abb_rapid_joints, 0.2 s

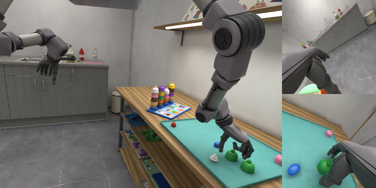R joints -49 25 83 -16 -55 138, -13 -549 818, 0 0 -100, -34 -94 0, 72, tips 15 4 125, 25 92 126, 5 90 126, -11 40 66, -27 37 59. L joints -30 23 132 157 76 -125, 312 334 1008, 9 22 -97, -76 -61 -21, 96, tips 15 12 123, 26 -105 124, 5 -106 125, -16 -106 122, -40 -102 103. Torso joints 662. Base. Camera -623 -117 1211, 96 -5 -27, -3 -100 8
T_ROB_R: MoveAbsJ [-49.1,25.2,82.8,-15.9,-55.0,138.4], vmax, fine, tool0;
T_ROB_R: g_MoveTo 72.2;
T_ROB_R: Set_thumb [14.9,3.8,124.6];
T_ROB_R: Set_index [24.6,91.6,126.0];
T_ROB_R: Set_middle [5.0,90.2,125.6];
T_ROB_R: Set_ring [-11.3,40.2,65.7];
T_ROB_R: Set_little [-27.0,37.3,59.0];
T_ROB_L: MoveAbsJ [-29.6,22.9,132.4,156.9,75.7,-125.5], vmax, fine, tool0;
T_ROB_L: g_MoveTo 96.0;
T_ROB_L: Set_thumb [15.0,12.0,123.1];
T_ROB_L: Set_index [25.9,-105.4,124.4];
T_ROB_L: Set_middle [5.0,-106.2,125.3];
T_ROB_L: Set_ring [-16.1,-106.3,121.7];
T_ROB_L: Set_little [-39.7,-102.0,103.2];
Set_torso [661.9];
Set_base [0.0,0.0,0.0];

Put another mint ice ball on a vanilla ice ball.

T_ROB_R: MoveAbsJ [-46.8,23.9,78.9,-17.2,-53.1,138.2], vmax, fine, tool0;
T_ROB_R: g_MoveTo 54.4;
T_ROB_R: Set_thumb [14.9,14.3,124.6];
T_ROB_R: Set_index [23.6,82.5,126.0];
T_ROB_R: Set_middle [5.0,79.7,125.7];
T_ROB_R: Set_ring [-11.4,40.0,65.4];
T_ROB_R: Set_little [-27.3,37.4,58.4];
Set_base [-0.1,0.1,0.0];
